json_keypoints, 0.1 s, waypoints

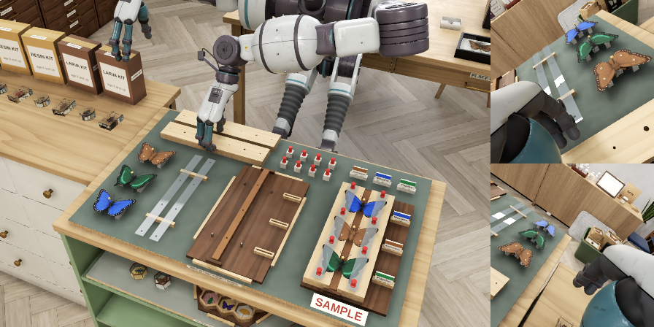R 540 -428 233, 0 0 -100, 100 0 0, 119, tips 21 -14 152, 30 130 154, 6 130 155. L 650 -128 57, -11 1 -99, -99 2 12, 54, tips 22 -21 153, 34 -95 154, 9 -95 154. Base. Camera 1681 392 988, -69 -28 -67, -38 93 0
{"right": {"points": [540.1, -428.5, 353.2, 470.6, -428.5, 233.2, 609.6, -428.4, 233.2], "thumb": [21.3, -13.6, 151.9], "index": [29.9, 129.6, 153.6], "middle": [5.8, 130.3, 154.5]}, "left": {"points": [664.2, -128.4, 176.4, 613.9, -126.8, 61.4, 686.9, -128.3, 53.0], "thumb": [21.9, -21.0, 152.8], "index": [34.1, -94.9, 154.4], "middle": [9.1, -95.0, 154.1]}, "base": [0.0, 0.0, 0.000]}

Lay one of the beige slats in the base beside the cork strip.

{"right": {"points": [540.4, -428.3, 353.0, 470.9, -428.3, 233.0, 609.9, -428.3, 233.0], "thumb": [21.2, -13.5, 151.9], "index": [30.0, 129.5, 153.6]}, "left": {"points": [665.3, -130.9, 168.9, 615.1, -129.2, 53.8, 688.2, -131.8, 45.4], "thumb": [21.7, -20.7, 153.1], "index": [34.0, -94.9, 154.4], "middle": [9.1, -95.1, 154.1]}, "base": [-0.2, 0.0, 0.000]}
